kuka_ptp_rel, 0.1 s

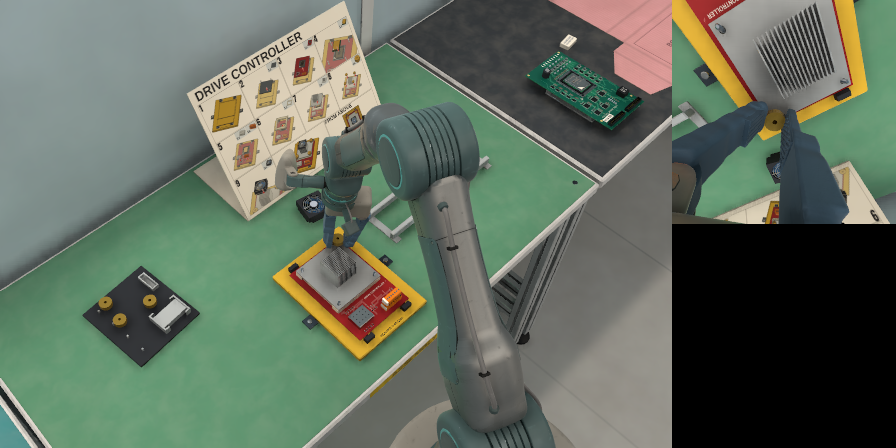R joints 18 38 104 9 35 14, 565 -147 51, 7 8 -99, 63 77 10, 22. Torso joints 175. Base. Camera -120 407 1273, 46 -38 -80, -63 -78 1

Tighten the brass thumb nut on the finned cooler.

PTP_REL {A1 -0.18, A2 -0.21, A3 0.44, A4 -1.41, A5 -1.26, A6 13.53}
GRIP(0.0)
